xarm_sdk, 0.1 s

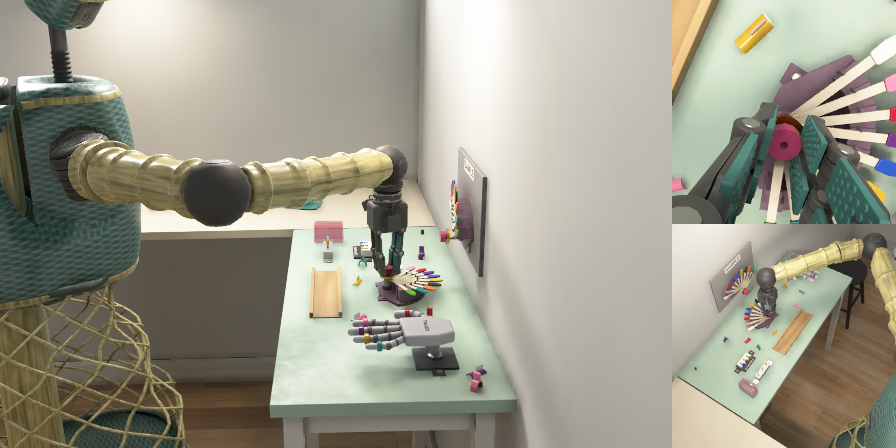R 675 -488 68, 0 0 -100, 99 -11 0, 22. Camera -6 -1924 677, 35 89 -31, 93 -37 -2
arm.set_servo_cartesian([675.4, -488.1, 68.1, -179.9, 0.1, 83.8])
arm.set_gripper_position(166)

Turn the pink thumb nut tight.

arm.set_servo_cartesian([675.5, -487.8, 68.7, -179.8, 0.0, 58.3])
arm.set_gripper_position(1)
